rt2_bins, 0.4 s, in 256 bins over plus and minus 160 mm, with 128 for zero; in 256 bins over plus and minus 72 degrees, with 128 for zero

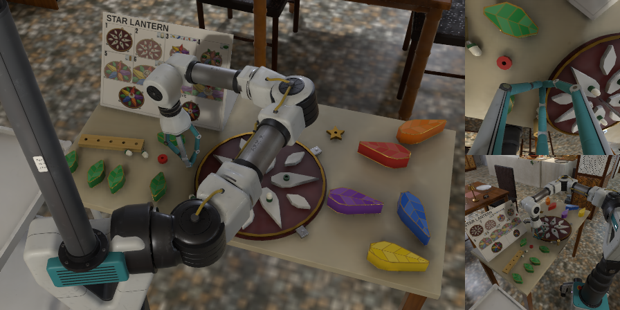R 496 -171 39, -10 -13 -99, -45 -88 16, 0, tips 0 -6 200, 4 3 200, -5 3 200. Base. Camera -511 -263 1304, 63 -2 -78, -8 -100 -4

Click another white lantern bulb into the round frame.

0 95 129 136 122 124 82 198 128 108 129 149 140 130 109 139 130 128 128 128
